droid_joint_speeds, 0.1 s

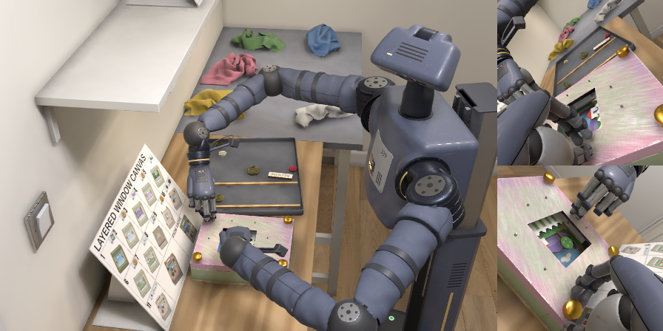R joints 84 42 -94 84 118 -59 -60, 546 -131 87, 1 0 -100, -4 100 0, 32, tips 15 23 124, 24 71 126, 6 70 125, -10 40 66, -21 39 59. L joints 67 45 -79 100 115 -51 -57, 469 55 86, -1 -27 -96, 8 96 -27, 3, tips 15 -39 124, 23 -57 126, 6 -56 126, -10 -40 67, -22 -39 60. Torso joints 659. Base. Camera 554 1149 1165, -8 -81 -59, -99 11 -2

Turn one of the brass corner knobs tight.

[-0.08, -0.56, 0.20, -0.87, 0.23, -1.24, -1.51, 0.66, 0.000, 0.000, 0.000, 0.000, 0.000, 0.000, 0.000, 0.000, 0.000, 0.000, 0.000, 0.000, 0.000, 0.000, 0.000, 0.00, 0.00, 0.00, 0.00, 0.00, 0.00, 0.00, 0.74, 0.000, 0.000, 0.000, 0.000, 0.000, 0.000, 0.000, 0.000, 0.000, 0.000, 0.000, 0.000, 0.000, 0.000, 0.000, 0.000, 0.000, 0.000, 0.00]
